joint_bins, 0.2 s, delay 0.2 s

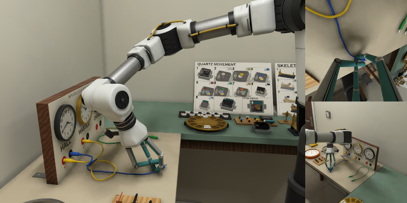R joints 79 24 -108 79 -88 92 16, 421 -131 10, -36 -30 -88, -68 -56 47, 15, tips 0 28 181, 6 3 199, -7 4 200. Torso joints 454. Camera 405 567 433, 3 -96 -27, -100 -3 0

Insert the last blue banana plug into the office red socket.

135 131 131 136 132 135 131 42 128 128 128 128 128 128 128 128 128 128
